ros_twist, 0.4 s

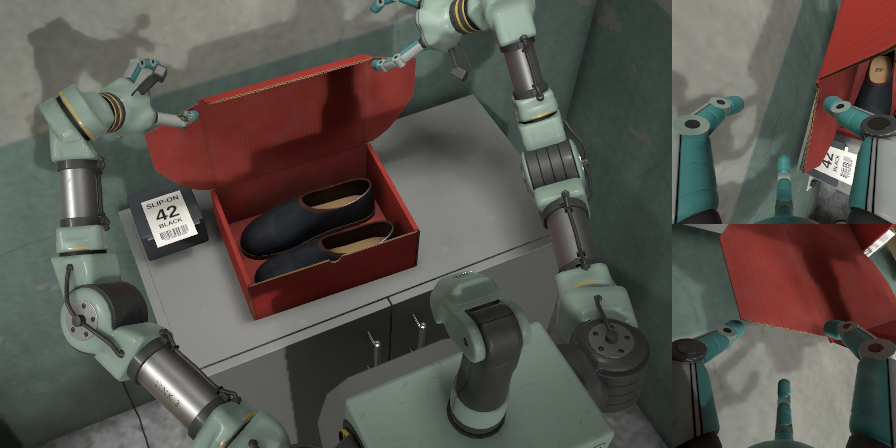R 718 -219 330, 61 53 -59, -5 77 64, 100, tips 0 -58 147, 50 29 147, -50 29 147. L 736 189 329, 56 -58 -59, -77 -63 -10, 99, tips 0 57 147, 50 -29 147, -50 -29 147. Base. Camera -324 308 1302, 57 -23 -79, -40 -92 -2

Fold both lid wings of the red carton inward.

right_twist: {linear: {x: -0.012, y: 0.000, z: -0.034}, angular: {x: 0.37, y: 0.35, z: -0.44}}
right_gripper: {position: 0.100}
right_thumb: {thumb_x: 0.000, thumb_y: 0.000, thumb_z: 0.000}
right_index: {index_x: 0.000, index_y: 0.000, index_z: 0.000}
right_middle: {middle_x: 0.000, middle_y: 0.000, middle_z: 0.000}
left_twist: {linear: {x: -0.012, y: -0.001, z: -0.035}, angular: {x: -0.34, y: 0.37, z: 0.44}}
left_gripper: {position: 0.099}
left_thumb: {thumb_x: 0.000, thumb_y: 0.000, thumb_z: 0.000}
left_index: {index_x: 0.000, index_y: 0.000, index_z: 0.000}
left_middle: {middle_x: 0.000, middle_y: 0.000, middle_z: 0.000}
cmd_vel: {linear: {x: 0.000, y: 0.000}, angular: {z: 0.000}}
